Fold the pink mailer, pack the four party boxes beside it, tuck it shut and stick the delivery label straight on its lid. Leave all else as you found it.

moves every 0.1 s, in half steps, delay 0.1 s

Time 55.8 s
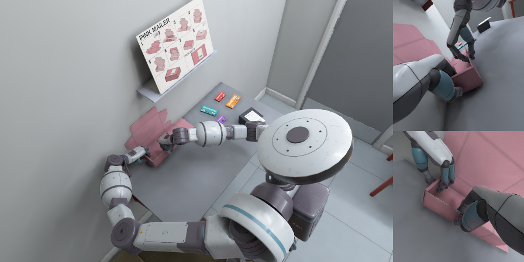C554 R443830453501600498420502560000t521548652i529565654m506565653e573797465 L408830440514597521446525419004t522451651i529428653m506426654e428758311

L508504510455500529500
L508506510454500531500
L508510510454500531500t505477491i500509497m501508496
L507512507455500529500e506440589
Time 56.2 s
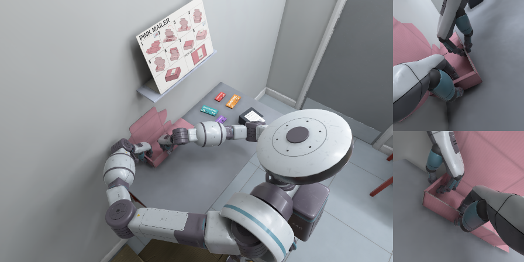C554 R442830453501600498420502560000t521548652i529566655m506565653e573797465 L408831441492599489445486418005t522454652i529430653m506428653e424742323

L505514506461498524500e510454580
L502514501474498516500
L499512494501498498500t504475490i500506498
Rt503528487i500483493m500492496 L494506488527498482500
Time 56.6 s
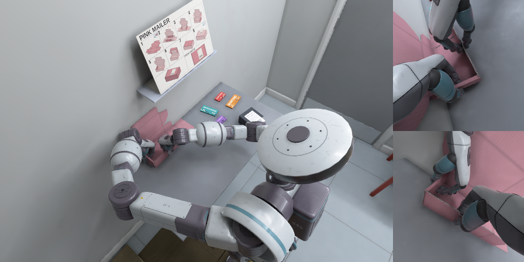C554 R443831453502600498420503560000t521548652i529566655m506566654e573797465 L409831442479593470448463423007t523456652i529431652m507427652e426733337

L491506484538498473500t504473489
L491504484538500473500
L496504492525500486500
hold
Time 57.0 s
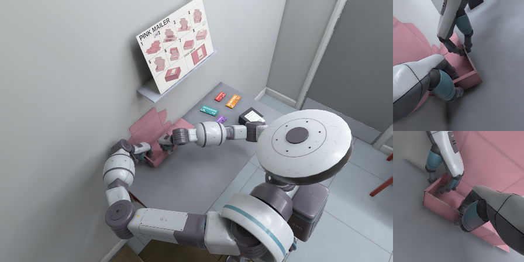C554 R442830452501600498420502560000t521548652i528565655m505565653e573797465 L408831440497600496445495417004t522452651i530429653m507426653e424742323

L502506501501498498500
hold
hold
B499500500
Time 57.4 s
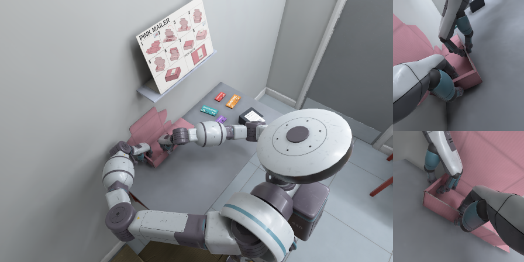C554 R443830453501600498420502560000t521548652i528566655m505565653e573797465 L408831440498600498445497417005t522452651i530429653m507426653e424744320

B493500500
B483500500
L505504496499500502500 B470500501
B458500501
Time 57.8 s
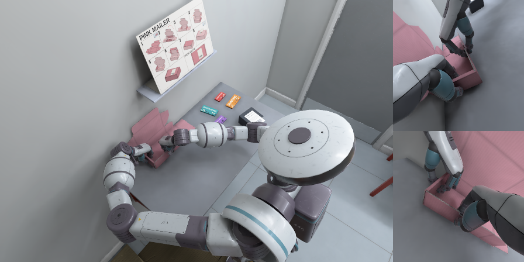C554 R445831450502600497420503560000t521548652i528566655m505565653e576797463 L411831438499600497445497416004t522452651i530429653m507426653e427743318

Lt505478491i500509497m500510496 B448500501
B441500501
B437500501
B436499501
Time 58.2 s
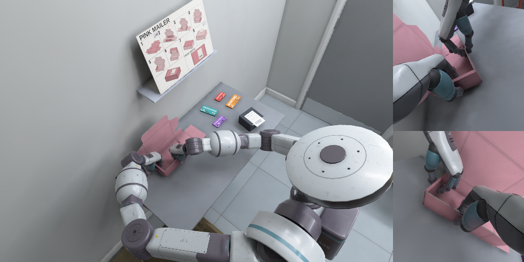C554 R464830435501600498420502560000t521548652i528566655m505565653e592797450 L429831422498600497445497416005t523452651i530429653m506426653e443744305

B437499501
B441500501
B447500500
B455500500
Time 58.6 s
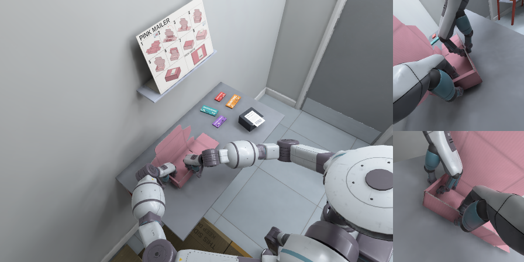C554 R485830417501600498420502559000t521548652i528566655m505565653e613797433 L450831405498600497445497416005t523452651i530429653m506426653e465744287

B465500501
B477500501
B490500500
hold
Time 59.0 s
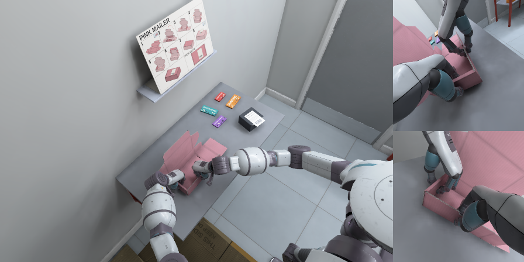C554 R495829408501600498420502559000t521548652i528566655m505565653e625797423 L461831396498600498446497416005t523452651i530429653m506426653e477744277

hold
hold
hold
hold
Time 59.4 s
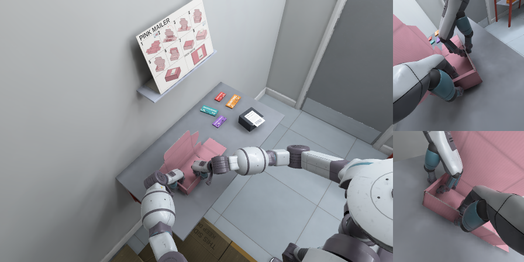C554 R494830410501600498420502559000t521548652i528566655m505565653e625797423 L460831397498600497445497416004t523452651i530429653m506426653e477743277

Lt505477490i499508497m500510495
hold
hold
R523500484 L523502484500500500500
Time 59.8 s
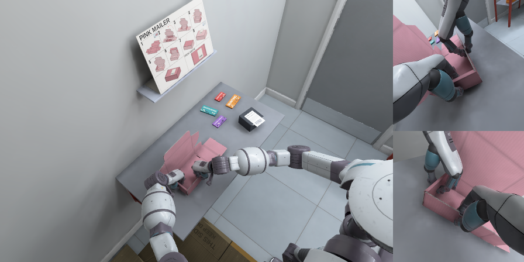C554 R495830409501600498420502559000t521548652i528566655m505565653e625797423 L460831396498600497445497416004t523452651i529429653m506426653e477744277

R549500466 L547502467
R560500456 L559502458500500500500
R560498459 L560502456
R558500460498502499500e539510500 L558502460
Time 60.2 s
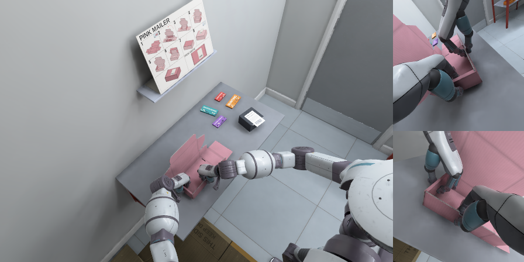C554 R503830403501600498420502559000t521548652i528566655m505565653e632800422 L468831391498600497445497417005t522452651i529428653m506426653e476742269

R558502460t502528487i501483492 L555502463
R558500462 L556502461
R555502463501500498500t501521492i500487495m501494498 L555504463
R534500475t500507497i498495498m500498499 L533510477
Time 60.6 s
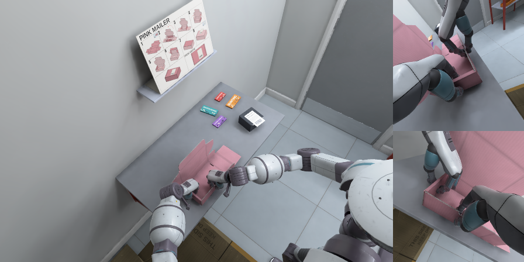C554 R516830394501600498420502560000t522548652i532566654m505565653e641802422 L482831381498600497445497417004t523452651i529428653m506426653e476740258

R512500489t499500500i497500500m500501500 L510518492
Rt500499500i498501500 L500524500498500499500
Ri499500500 L498530499
L497530498498500499500t502480492i500513495m500507498
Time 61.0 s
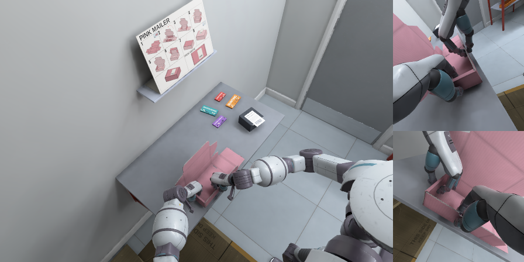C554 R520830391501600498420502560001t521546653i529568655m505567654e644803421 L485832380498600498444497417004t523452651i529428653m506426653e476740255

Rt500499499i500502499m500502499
Rt500494500i500507499m500508500
Rt500492500i500510499m500510500 L497522498
Rt500494501i501508500m501507501
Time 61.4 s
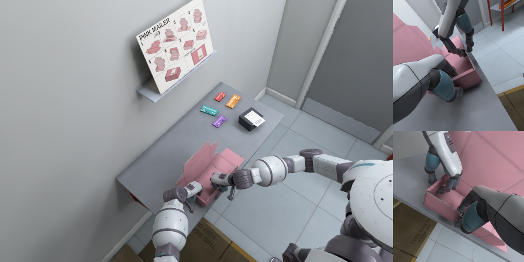C554 R520830391501600498420502560009t521543652i529572654m505572653e644803421 L485833380499600498444498417004t522452651i530429653m506426653e476741256

R498496503i501503501
R498484503i501501501m500501501
R498466503m500501500
R497436508497502500500e480480518
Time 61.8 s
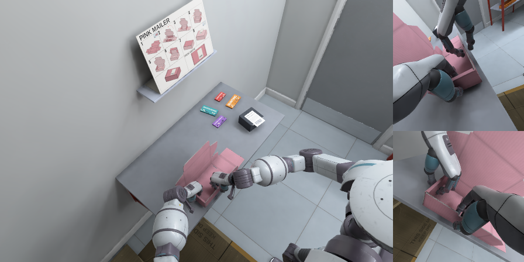C554 R520828391501600498420502560019t521538653i530578655m506577655e643803421 L485833380498600498444498417004t522452651i530429653m506426653e476741256

R498416523495502504500t500501500i500498500m500499500e485472529
R505428567488500511500t500502500i500497499m500499500
R513454607477502518500t501506498i500495498m500498499
R516470631471502524500t500502500i500498500m500498500
